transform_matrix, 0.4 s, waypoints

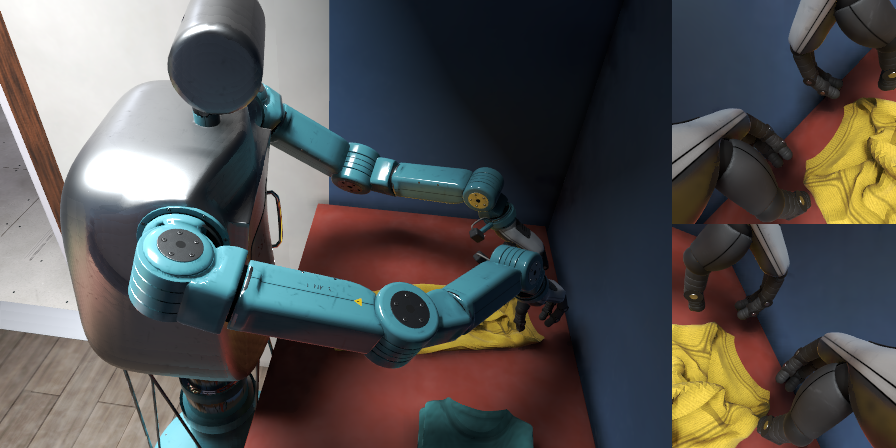R 658 -2 66, 0 0 -100, 92 40 0, 42, tips 15 18 124, 21 75 125, 4 75 125. L 654 128 67, 0 0 -100, -98 22 0, 41, tips 15 -19 124, 21 -75 125, 4 -75 125. Base. Camera 277 -722 886, -1 78 -63, 100 2 1
right matrix: -0.396 0.918 0.003 0.658 0.918 0.396 -0.004 -0.002 -0.005 0.001 -1.000 0.066; gripper: 0.042; thumb: 0.015 0.018 0.124; index: 0.021 0.075 0.125; middle: 0.004 0.075 0.125
left matrix: -0.222 -0.975 -0.004 0.654 -0.975 0.222 -0.001 0.128 0.002 0.003 -1.000 0.067; gripper: 0.041; thumb: 0.015 -0.019 0.124; index: 0.021 -0.075 0.125; middle: 0.004 -0.075 0.125
base: 0.000 0.000 0.000

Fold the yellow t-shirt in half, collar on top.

right matrix: -0.357 0.934 -0.016 0.669 0.934 0.357 -0.004 0.002 0.002 -0.016 -1.000 0.032; gripper: 0.044; thumb: 0.015 0.017 0.124; index: 0.021 0.076 0.125; middle: 0.004 0.076 0.125
left matrix: -0.310 -0.950 -0.029 0.664 -0.951 0.310 0.005 0.121 0.004 0.029 -1.000 0.034; gripper: 0.044; thumb: 0.015 -0.018 0.124; index: 0.021 -0.076 0.125
